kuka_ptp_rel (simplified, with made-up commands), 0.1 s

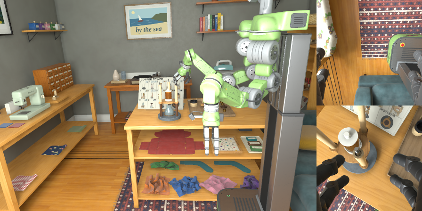R joints 5 -21 76 77 100 137 -104, 493 -350 307, 31 -48 -82, -84 -54 0, 72, tips 19 -44 147, 18 44 147, -18 41 147, -18 -42 147. L joints 48 -25 85 57 73 -163 115, 326 476 218, 1 0 -100, 0 -100 0, 126, tips 18 74 147, 18 -74 147, -18 -74 147, -18 74 147. Torso joints 751. Base. Camera 393 1386 685, 15 -94 -31, -99 -14 -5

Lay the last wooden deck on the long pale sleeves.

R: PTP_REL {A1 3.94, A2 -1.75, A3 2.95, A4 -0.40, A5 1.05, A6 2.07, A7 -4.46}
R: GRIP(103.8)
R: SET_thumb({thumb_x 0.0, thumb_y -5.8, thumb_z 0.1})
R: SET_index({index_x 0.0, index_y 5.8, index_z 0.1})
R: SET_middle({middle_x 0.0, middle_y 5.7, middle_z 0.3})
R: SET_ring({ring_x 0.0, ring_y -5.3, ring_z 0.3})
L: PTP_REL {A1 -0.04, A2 0.10, A3 -0.07, A4 -0.05, A5 -0.03, A6 0.02, A7 0.01}
